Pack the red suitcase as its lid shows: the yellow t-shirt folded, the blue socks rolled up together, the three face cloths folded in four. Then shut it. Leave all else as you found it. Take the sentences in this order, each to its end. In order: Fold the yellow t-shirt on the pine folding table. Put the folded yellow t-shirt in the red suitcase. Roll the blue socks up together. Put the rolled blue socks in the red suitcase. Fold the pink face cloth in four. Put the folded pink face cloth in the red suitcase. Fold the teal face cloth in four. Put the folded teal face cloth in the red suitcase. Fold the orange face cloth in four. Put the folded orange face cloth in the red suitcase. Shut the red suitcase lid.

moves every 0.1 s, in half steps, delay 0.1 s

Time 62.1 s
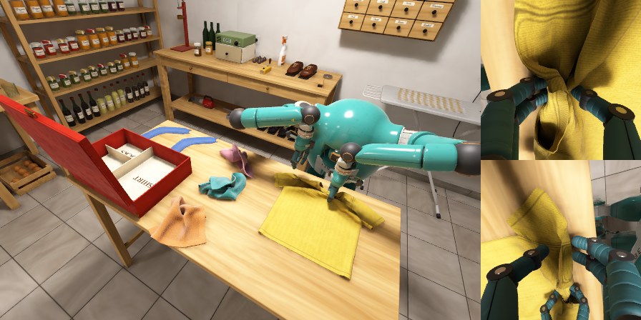C538 R570654443501600500564500577030t500476646i512523646m488523646e505618471 L605672415501600502450502413028t500522645i512478646m488478646e662586374

L502492501501500498500t500485495i500511497m500511497
L501486503t500476490i500518494m500518494
L503484504t500479490i500517494m500517493
L504486506t500489496i500511497m500511497
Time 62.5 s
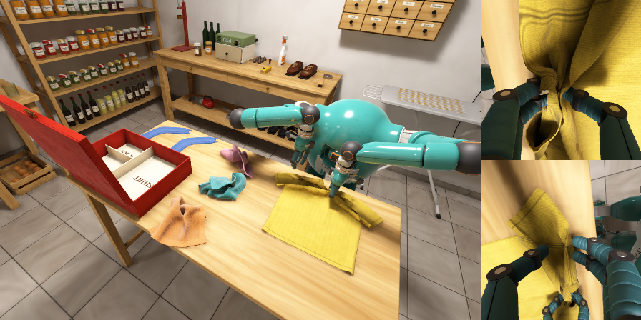C538 R570654443501600500564500577030t500476646i512523646m488523646e505618471 L605670415501600503450503413003t500508640i512488643m488488643e662585375

L505490509t500495499i500506499m500506499
L509494513t500498501i500503500m500503500
L511494518t500500501i500502500m500501500
L510496520t500501501i500501500
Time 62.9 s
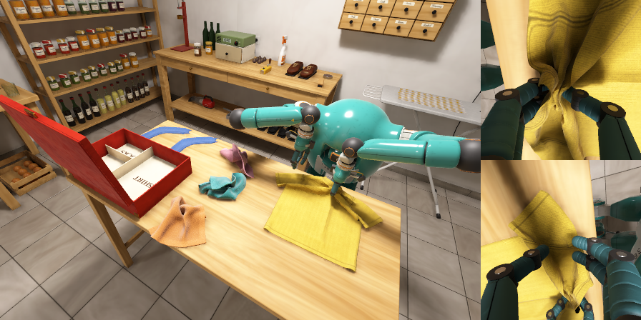C538 R570654443501600500564500577030t500476646i512523646m488523646e505618471 L607668417502600503450503413005t500509642i512487645m488488645e663584375

L510498520t500501501i500500501m500500501
L511500518503500499500t500502501m500499501
L509500518506500496500i500500501
L510500516506500496500t500501501
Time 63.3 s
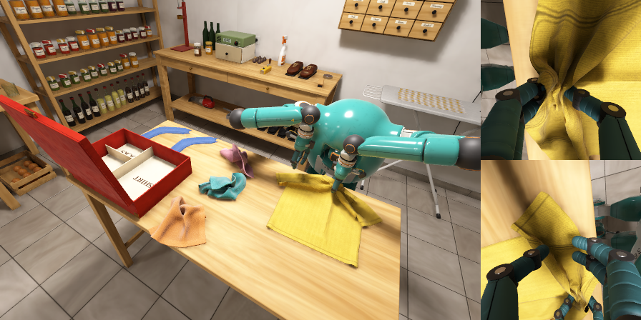C538 R570654443501600500564500577030t500476646i512523646m488523646e505618471 L609667422502600505451505413009t500513644i512486646m488487646e663583376

L508500515504500495500t500501501m500499500
L507500514504500497500
L504500511504500497500
L504500506
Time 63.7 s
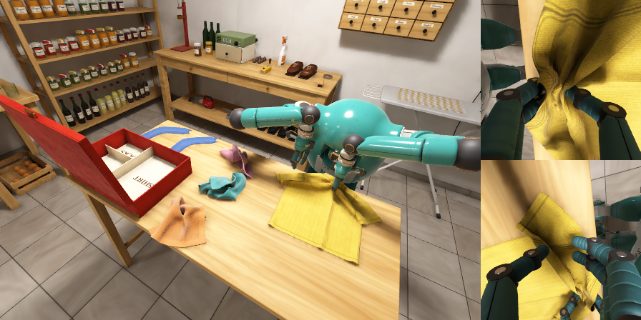C538 R570654443501600500564500577030t500476646i512523646m488523646e505618471 L611667425505600507451509413011t500514645i512486647m488486646e662583376

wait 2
Li500499500
hold
Lt500501500m500499501
Lt500511502i500490501m500489502
Lt500530503i500471502m500471503
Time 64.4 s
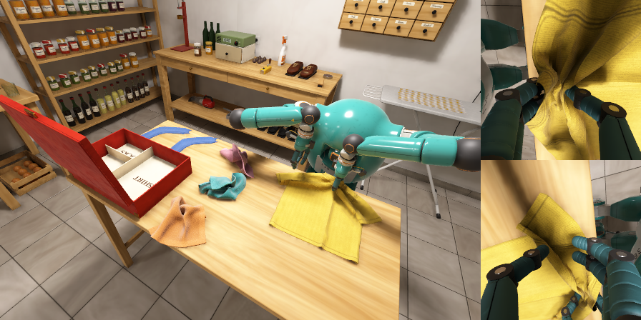C538 R570654443501600500564500577030t500476646i512523646m488523646e505618471 L611667425505600508451509413017t500517646i512483647m488483647e662584376

Lt500540500i500467501m500465501
Lt500533498i500468498m500468498
hold
Lm500490498
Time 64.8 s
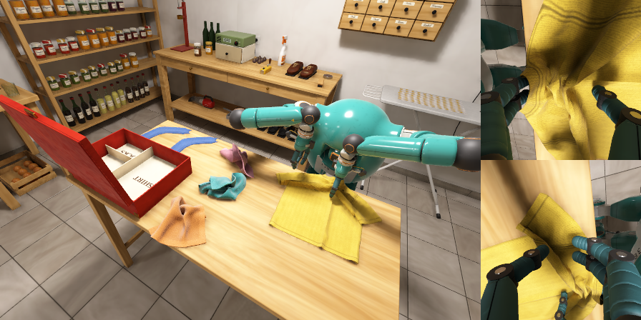C538 R570654443501600500564500577030t500476646i512523646m488523646e505618471 L611667425505600508451509413089t500555646i512449648m488449648e662584376

hold
Li500498500
hold
hold
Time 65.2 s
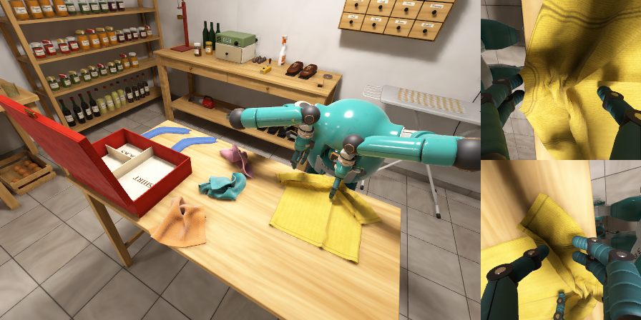C538 R570654443501600500564500577030t500476646i512523646m488523646e505618471 L611667425505600508451509413100t500559646i512442646m488443647e662584376

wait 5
Lt500508500i500493500m500492500
Lt500516500i500484500m500484500
hold
Lm500492500
hold
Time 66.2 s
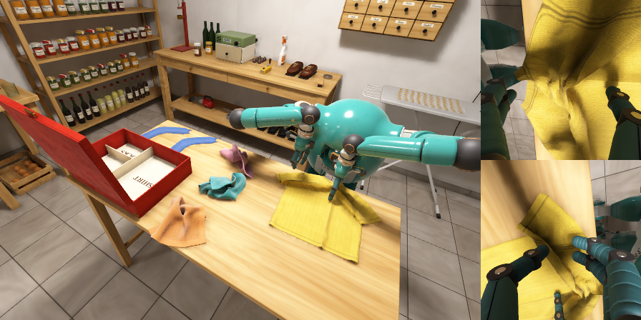C538 R570654443501600500564500577030t500476646i512523646m488523646e505618471 L611667425505600508451509413126t500574646i512426646m488427646e662584376

hold
hold
hold
L501492503499500502500
L503486504
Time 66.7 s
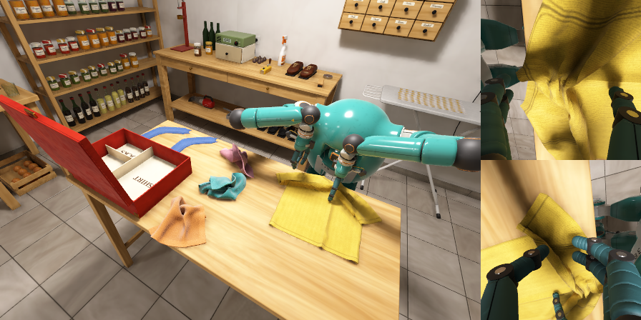C538 R570654443501600500564500577030t500476646i512523646m488523646e505618471 L611667425505600508451509413126t500575646i512426646m488426647e662584376

L504478502497500501500
L501472498496500503500
L499466497496500505500
L501466494496500503500e517476510
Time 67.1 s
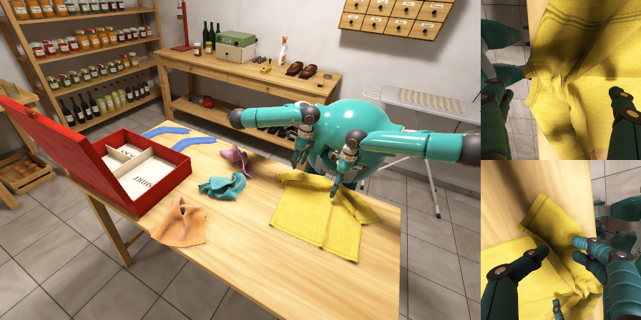C538 R570654443501600500564500577030t500476646i512523646m488523646e505618471 L611662425503600506451506413126t500575646i512426646m488426647e664581377

L502470492497500501500
L500478491497500501500
L500488496
hold
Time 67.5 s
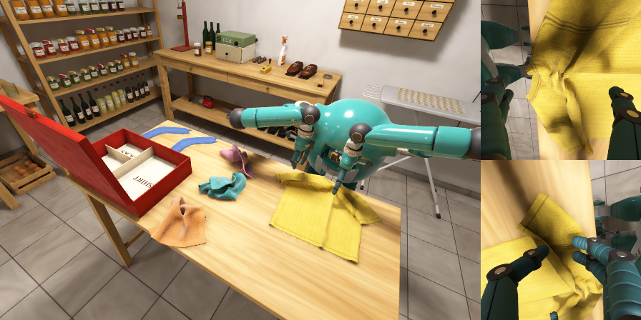C538 R570654443501600500564500577030t500476646i512523646m488523646e505618471 L612656424502600503451504413126t500575646i512426646m488426647e667577378

hold
hold
R497500492500506500500 L499500488499506502500t500491500i500509500m500509500
R492500483500514500500e499486506 L501502474499514502500t500488500i500512500m500512500
R490500473502520501500e499476506 L502502461500522500500t500489500i500511500m500511500
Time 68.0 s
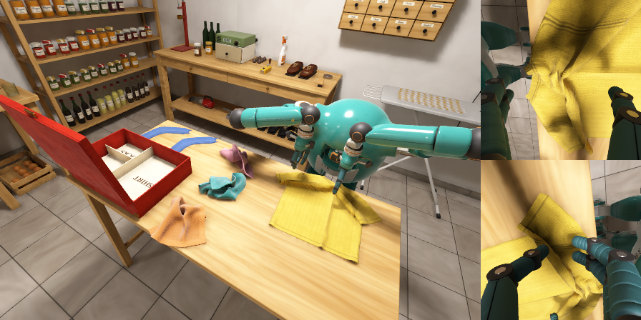C538 R570654442501600500565500576030t500476646i512523646m488523646e505618471 L611656423501600503449503414126t500573646i512428647m488429647e668577378

R488500468500522500500e501472507 L502500457500528500500t500492499i500511499m500510499
R487502465500522500500e500476504 L503500455499530502500t500493500i500511500m500510500
R486502465500524500500e500488500 L501500454499528502500t500494500i500512500m500511500
R486502465499524502500e501498494 L500500452499528502500t500494500i500512500m500511500
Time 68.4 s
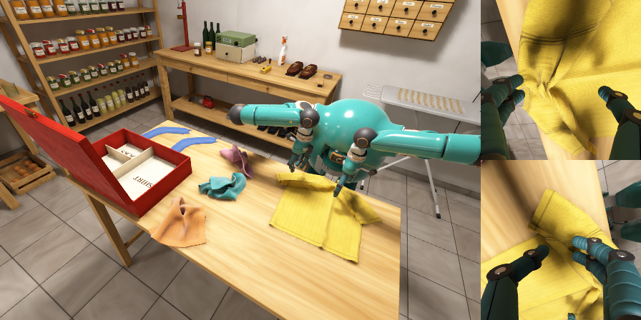C538 R568654436501600501576499565030t500476646i512523646m488523646e505613472 L612656414501600503434503425098t500559646i512444646m488444647e673581375

R486502465499524502500e502502492 L500502453499528502500t500493500i500512500m500511500
R486502465500524500500e503500488 L500502453497528501500t500492500i500512500m500511500
R485502462500524500500 L500502453497530501500t500492500i500512500m500511500
R485502462499524502500 L498500453500530500500t500491500i500512500m500512500
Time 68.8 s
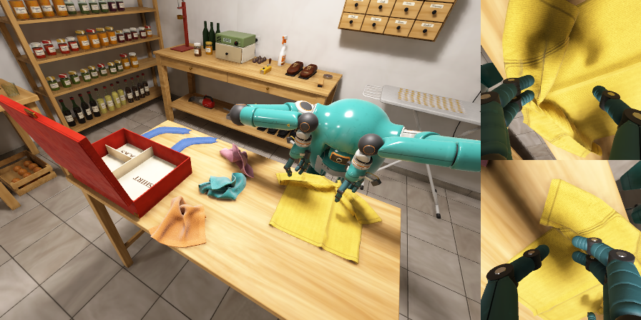C538 R564655427500600501588499548030t500476646i512523646m488523646e506613470 L612656403501600501418502443073t500550646i512461647m488459647e679586372

R485502462499524502500 L497500454499528502500t500491500i500512500m500512500
R485504460500524500500 L497502454499528502500t500491500i500511500m500512500
R485504460498524499500 L495502454499528502500t500489500i500505500m500506500
R485506460498524499500 L495502454497528501500t500488500i500504500m500506500
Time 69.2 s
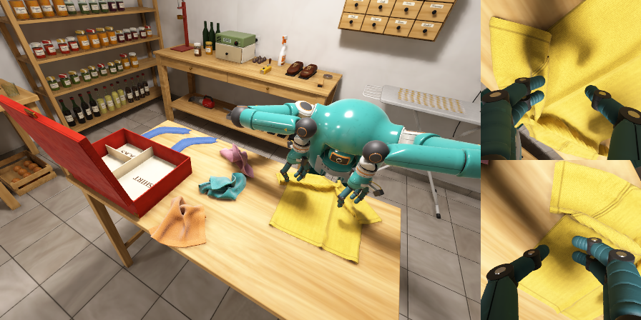C538 R561655420500600501594500534030t500476646i512523646m488523646e507614467 L612657394501600501409501459051t500540646i512473647m488471647e682589371

R484506459500524500500 L495502454497530501500t500488500
R484506459499524502500 L495502454499530502500t500497499i500505499m500505499
R484504457499524502500 L495504454499528502500t500489496i500510497m500510497e506510496
R484504457500524500500 L493504453499528502500t500496499i500502500m500502499e501506498
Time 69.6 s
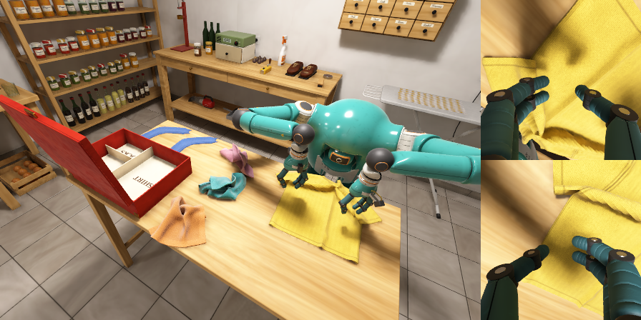C538 R558656411500600500599500516030t500476646i512523646m488523646e509615464 L610657384500600500402500480034t500528646i512477646m488477647e683592369

R484506457500524500500 L493502453497528501500t500491498i500503499m500504499
R484508459498524499500 L492504455498528499500t500502501i500496501m500496501
R484512457498526499500 L491508454500530500500t500502501i500495501m500496501
R483518457500528500500 L489516453500530500500t500503502
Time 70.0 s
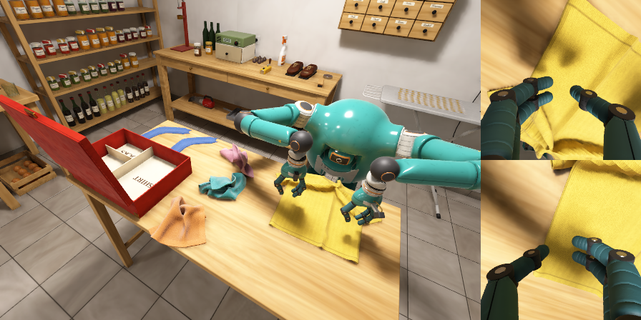C538 R554658402500600500600500498030t500476646i512523646m488523646e511616460 L609658374500600500400500501022t500521644i512481645m488482645e683594368

R482522454500530500500 L489520453498528499500
R483526452498530499500e513504482 L489524453498528499500
R483530452498528499500e514508480 L488526455498528499500
R483532452498528499500 L488530455498528499500
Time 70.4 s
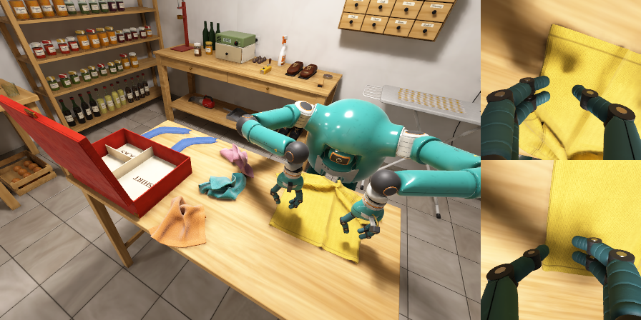C538 R551662392501600500597499477030t500476646i512523646m488523646e514618455 L607662364501600500403501523029t500524646i512477646m488478646e681598367

R482536454498528499500 L488532455500528500500
R485526460498522499500 L489522462500524500500
R488520473498516499500 L493518472500516500500
R495510487 L495510487498508499500
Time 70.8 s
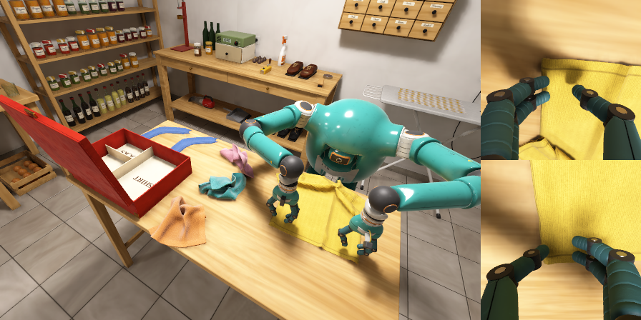C538 R547669383502600500591498458030t500476646i512523646m488523646e517621451 L604668354501600500409501541030t500524646i512477646m488478646e677603366

R497504496500502500500
hold
hold
hold
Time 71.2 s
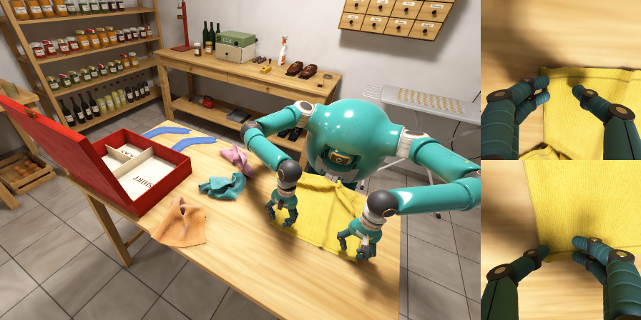C538 R546671381502600499589498455030t500476646i512523646m488523646e518622450 L604669353502600499411502545030t500524646i512477646m488478646e676604366

R500502500
L500502500
R500504500 L500504500
R500504500 L500506500
R500504500 L500506500
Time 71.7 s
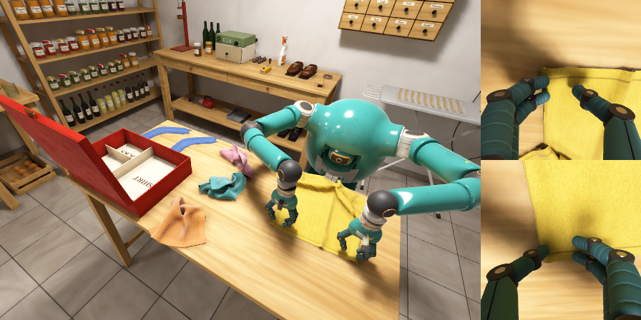C538 R546671381502600499589498455030t500476646i512523646m488523646e518622450 L604669352502600499410502544030t500524646i512477646m488478646e676604366

R500504500 L500504500
R500504500 L500504500
R500504500 L500504500
R500504500 L500504500
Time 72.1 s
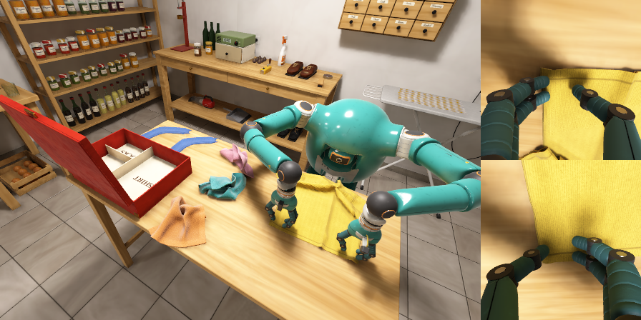C538 R546672381502600499589498455030t500476646i512523646m488523646e518622450 L604670352502600499410502544030t500524646i512477646m488478646e676605365

R502504501 L500504500
R502504501 L500504500
R500504500
L500502500
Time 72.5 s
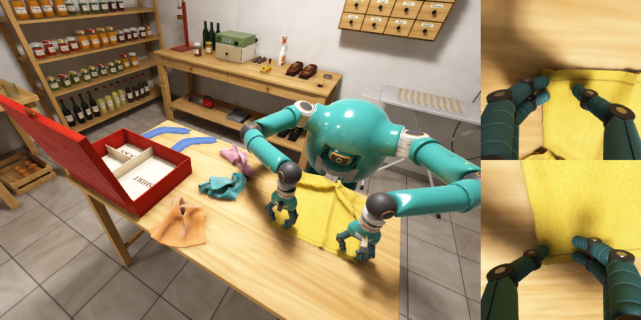C538 R546673381502600499589498455030t500476646i512523646m488523646e518623450 L604671352502600499410502544029t500524646i512477646m488478646e676605365

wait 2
Lt500501500
R500502500
Rt500500499 L500502500
R500504500 L500504500
hold
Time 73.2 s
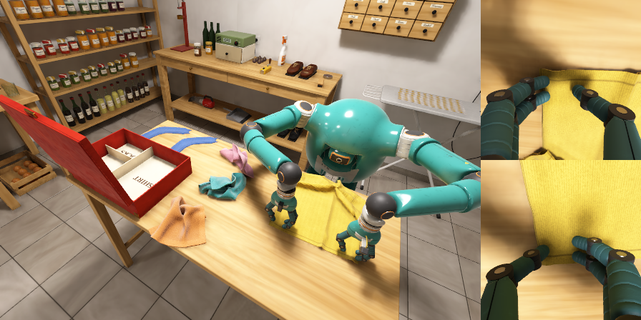C538 R546673381502600499589498455030t500476645i512523646m488523646e518623450 L604671352502600499410502544029t500524645i512477646m488478646e676605365

L500504500
hold
Rt500503500i500497500m500498500
Rt500506499i500495499m500495499
Rt500506499i500495499 L501504498t500502500
R496504494 L498504495500502500500
R493502490500502500500t500501500 L494504489
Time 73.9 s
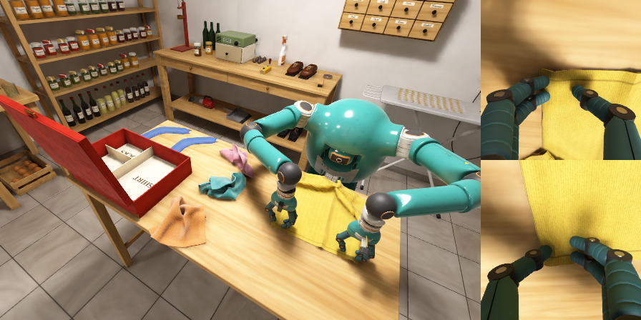C538 R546673381502600499589498455022t500480644i512519646m488519646e518623450 L604671352501600499410502544029t500524645i512477646m488478646e676605365

R490502489 L490504484
R486504487t500498501i500500501m500500501 L489504482t500501501m500499500
R485504484i500501501 L487504481
R483504483498502499500m500501501 L487504481500502500500t500497500i500503500m500503500
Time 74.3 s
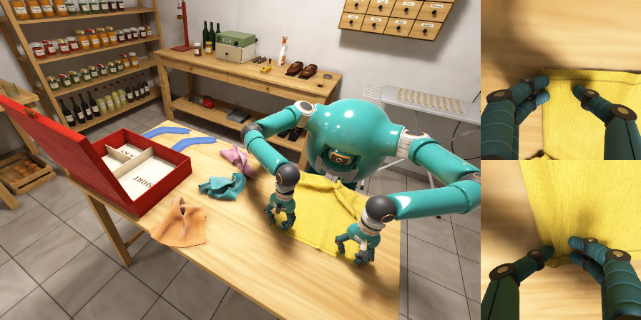C538 R544674379502600499589498455019t500482644i512518646m488518645e518623449 L602671350501600499411502545030t500525645i512477646m488478646e674606365

R483504483 L487506481t500494498i500505499m500505499
R483504483 L485506480
R485504484t500498501 L486504478t500498500
R485504484500502500500 L488504479500502500500i500500501
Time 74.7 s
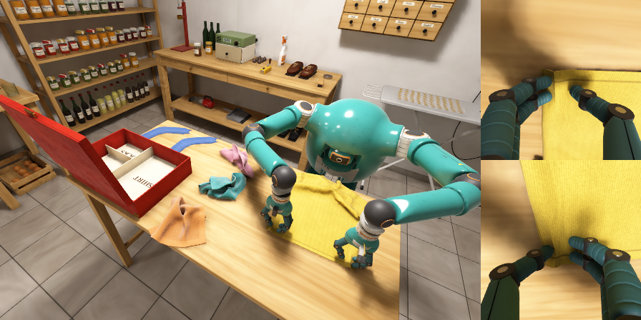C538 R541673376503600499589497454020t500481644i512518646m488519646e520623447 L599672346501600499411501546022t500520644i512481646m488481645e670607365

R483504483 L487504481t500501501i500499501m500499501
R483504483 L487504481
R483504483 L487506481
R485504484500502500500 L488506479500502500500t500501501
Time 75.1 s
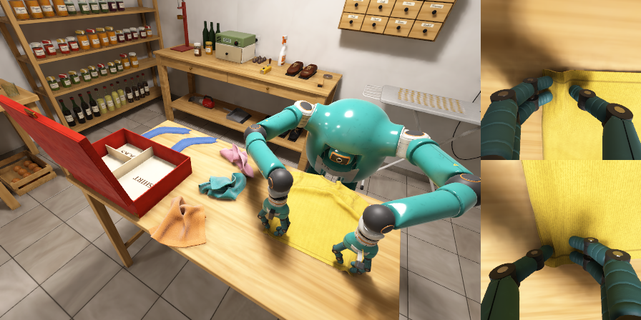C538 R539673372503600499588497453021t500481645i512519646m488519646e522623445 L597672342501600499412501547021t500519644i512481646m488481646e667608366

R484504486 L486504478t500502501
R483504485 L486506478
R483504483500502500500 L486506478498502499500
R485504484 L487504481
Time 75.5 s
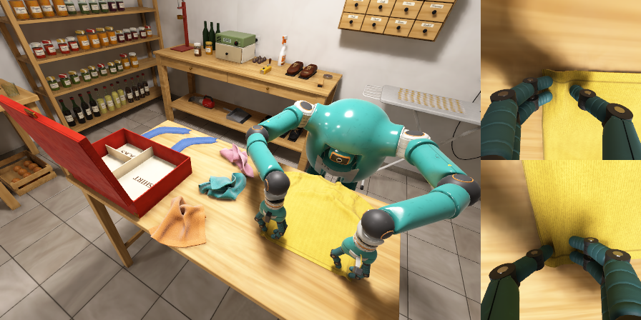C538 R535673369503600499588497452021t500481645i512519646m488519646e524623443 L594672338501600500412501548022t500520645i512481646m488481646e662610367

R483504483 L488506479
R483504483 L488506479
R483504483 L488504479
R483504483498502499500 L486504478500502500500
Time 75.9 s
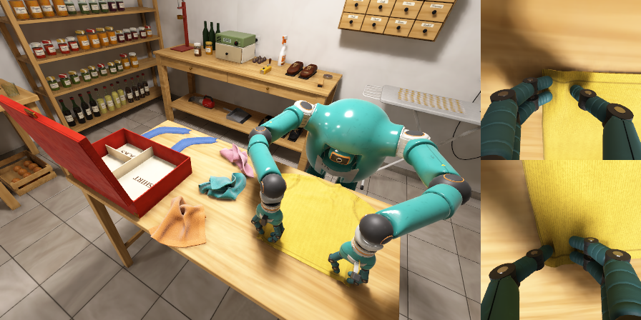C538 R533673366503600499588497452021t500481645i512519646m488519646e527622441 L591672334501600499413501548023t500521645i512481646m488481646e657611368

R483504483 L486506478
R485504484499502502500 L487506481
R488504488 L490504484499502497500
R490504489 L492504488
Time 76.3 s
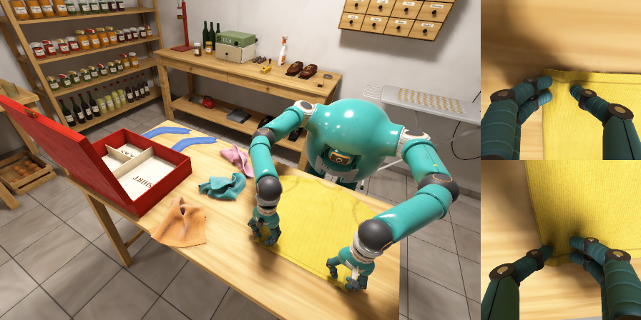C538 R530673363503600499587497451021t500481645i512519646m488520646e530622438 L589672330501600500413501549023t500521645i512481646m488481646e651613370

hold
L498506495
hold
hold
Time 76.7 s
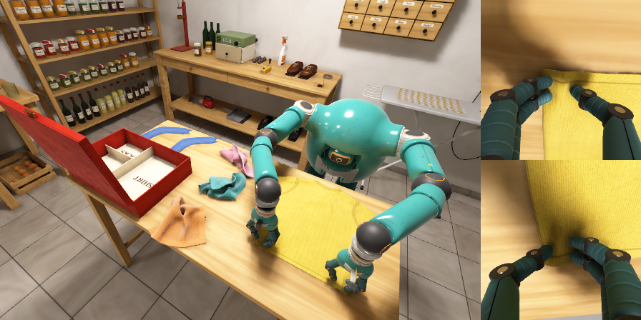C538 R529673362502600498587497451022t500480645i512519646m488520646e531622437 L588671328502600500413502550023t500521645i512481646m488481646e648613371

R501482503 L501498498499500502500
R507462508502502501500 L501492498501498503500
R518454513503504504500 L502490496501498503500i500499500m500499500
R530462521503506504500t500496500i500504500m500504500 L503492499t500501500i500498500m500498500
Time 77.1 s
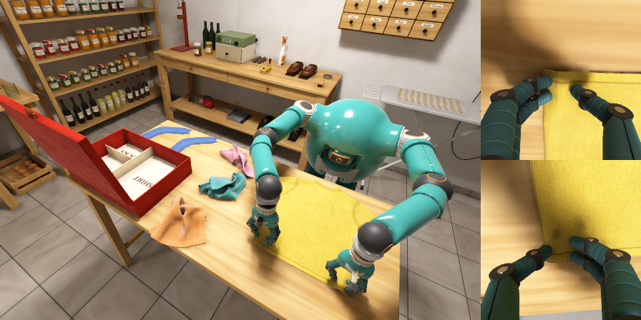C538 R529670363502600499587498450022t500480645i512519646m488519646e531620437 L588671328500600500413500550024t500521645i512481646m488481646e649613371

R542472524502510501500 L503496499
R532486517m500503500
hold
hold
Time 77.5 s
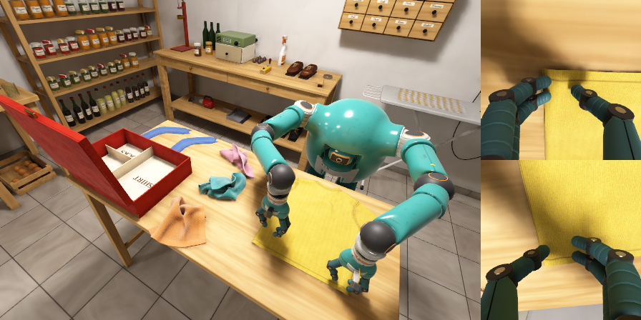C538 R536663367500600500584500446029t500476645i512522647m488523647e528618440 L588670328500600500413500549026t500522645i512479646m488479646e650612370

R500500500
L500502500
L500506500
L500508500
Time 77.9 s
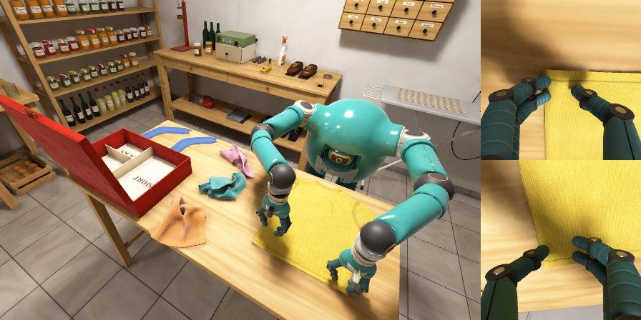C538 R536663367501600500584499446030t500476645i512523647m488523647e528618440 L588670328500600500413500549026t500522645i512479646m488479646e650613370

L500508500
L500508500
L500508500
L500508500
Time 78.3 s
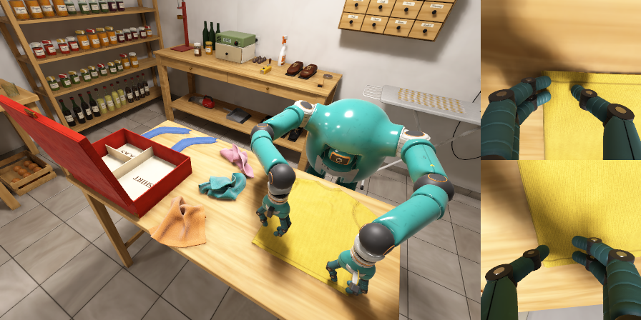C538 R536663367501600500584499446030t500476645i512523647m488523647e528618440 L588672328500600500413500549026t500522645i512479646m488479646e650613370

L500510500
Li500500501m500500501
Lm500499501
Lt500497499i500501500m500501500
Lt500494498i500504499m500504499
Lt500495499m500503499
Li500502500m500502500
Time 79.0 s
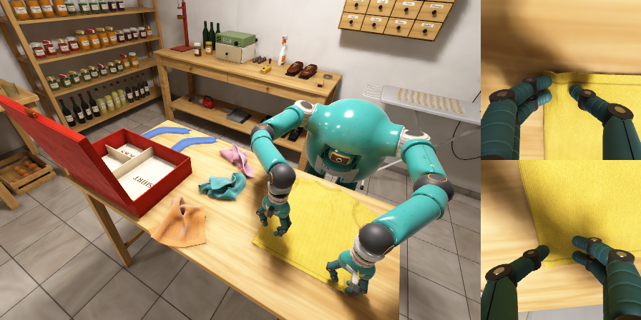C538 R536663367501600500584499446030t500476645i512523647m488523647e528618440 L588672328500600499413500549021t500519644i512481646m488481645e650613370

Lt500500501
Lm500500501
Lt500501501
hold
Lt500500501
Lt500492498i500506499m500506499
Lt500483493i500514496m500514496
Lt500476487i500520492m500520492
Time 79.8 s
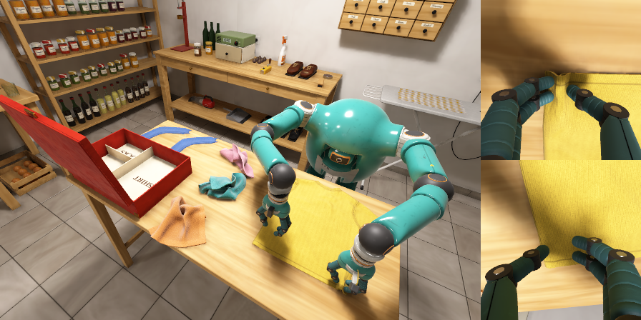C538 R536663367501600500584499446030t500476645i512523647m488523647e528618440 L588672328500600500413500549012t500514644i512485645m488485645e649613370

Lt500481489i500517493m500517493
Lt500486493i500513495
L500504500m500513495
L500506500t500486493
L500508500t500485492i500513494m500514494
Li500514494
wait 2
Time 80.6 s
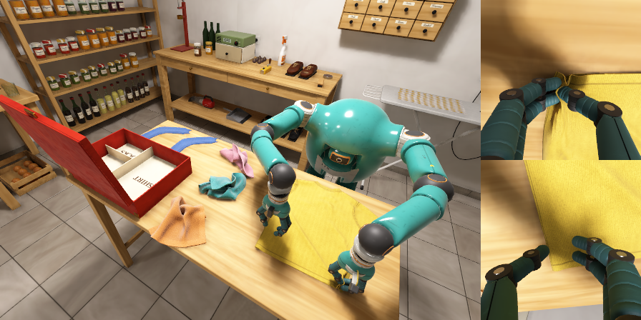C538 R536663367501600500584499446030t500476645i512523647m488523647e528618440 L588672328500600500413500549000t500504641i512493644m488492644e650614370

R519498507500502500500i500499500m500499500
R539496516500504500500t500504499i500496499m500497499 L500506500501500503500m500515494
R555494523500506500500t500501500i500499500m500499500 L502504501500500504500
R567494527502508501500t500504499i500497499m500496499 L502504501500500504500t500484491
